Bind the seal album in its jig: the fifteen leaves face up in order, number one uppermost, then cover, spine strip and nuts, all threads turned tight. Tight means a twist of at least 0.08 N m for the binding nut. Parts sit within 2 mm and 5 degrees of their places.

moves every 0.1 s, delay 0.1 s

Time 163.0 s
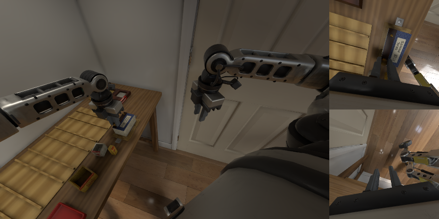C545 R532582326500600500531500405027e602531308 L444602332501600500593499463017e412536267 E469545

L498501499500556501500
L498501499500556501500e501497502
L498501499500556501500
L498501499500556501500
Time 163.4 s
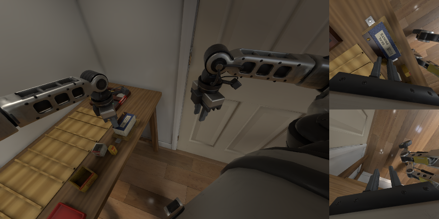C545 R532582326500600500531500405027e602531308 L444602332501600500536500407017e412536267 E469545

L498501500500556501500
L498501500500555501500
L498501500500555501500e500497500
L498501500500556500500
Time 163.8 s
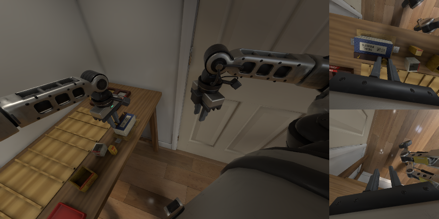C545 R532582326500600500531500405027e602531308 L444602332500600500457500410017e412536267 E469545

L498501500500556500500
L498501500500556501500
L499501500500556501500e501498501
L499501501500552501500
